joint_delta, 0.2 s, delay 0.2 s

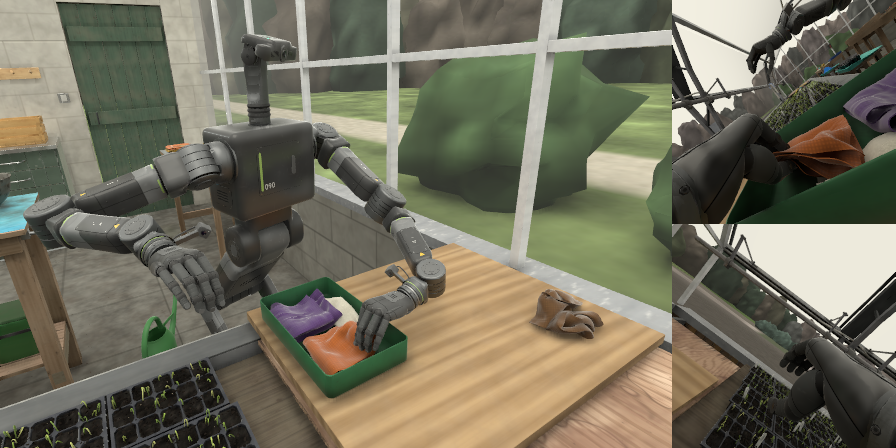R joints -53 67 51 128 12 -24 65, 442 -448 1029, 70 -3 -71, 71 -4 70, 50, tips 15 15 125, 21 79 125, 4 79 126, -12 80 122, -28 81 110. L joints 63 -2 -74 33 -40 63 80, 506 -152 820, -11 -59 -80, 15 79 -60, 0, tips 16 -34 125, 22 -50 126, 4 -49 126, -12 -47 121, -27 -49 109. Torso joints 284. Base. Camera 984 -699 1379, -66 66 -36, 72 69 -4

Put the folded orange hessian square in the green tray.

R499500501500501500500501t500500500i500500500m500500500r500500500l500500500 L520506452522503472528500t500485495i499508497m501505498r500500500l500500500 B500500500
